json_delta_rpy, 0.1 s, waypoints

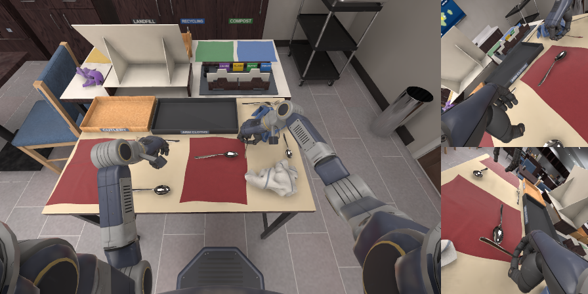R 569 -115 42, 0 0 -100, 31 95 0, 0, tips 18 40 105, 19 52 108, 7 45 64, -10 43 57, -22 41 52. L 449 212 113, 0 0 -100, -97 25 0, 41, tips 14 -19 124, 21 -75 125, 4 -75 125, -13 -75 122, -28 -77 110. Base. Head 0 56. Camera 105 0 706, 56 0 -83, 0 -100 0

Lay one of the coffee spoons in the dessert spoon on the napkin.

{"right": {"position": {"x": -15.0, "y": 30.0, "z": 0.0}, "rotation": {"roll": -0.1, "pitch": 0.1, "yaw": -16.3}, "thumb": {"thumb_x": 0.3, "thumb_y": 2.3, "thumb_z": -1.0}, "index": {"index_x": 0.5, "index_y": -2.6, "index_z": -1.3}, "middle": {"middle_x": 0.0, "middle_y": 0.1, "middle_z": 0.0}, "ring": {"ring_x": -0.1, "ring_y": 0.3, "ring_z": -0.2}, "little": {"little_x": 0.8, "little_y": -0.8, "little_z": 0.8}}, "left": {"position": {"x": 1.1, "y": 1.0, "z": 0.8}, "thumb": {"thumb_x": 0.1, "thumb_y": 0.2, "thumb_z": 0.0}, "middle": {"middle_x": 0.0, "middle_y": 0.8, "middle_z": -0.1}, "ring": {"ring_x": 0.0, "ring_y": -0.1, "ring_z": 0.0}, "little": {"little_x": 0.1, "little_y": 1.6, "little_z": 0.0}}, "base": {"forward": 0.3, "left": -0.6, "turn_left": 0.0}, "head": {"pan": -0.6, "tilt": -0.2}}
